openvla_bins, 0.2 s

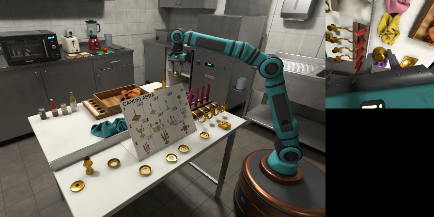R 90 -238 1250, -2 88 47, -93 -19 32, 41. Base. Camera 663, 2 -88 -47

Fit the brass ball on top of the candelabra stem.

128 128 128 128 128 128 2 121 83 128
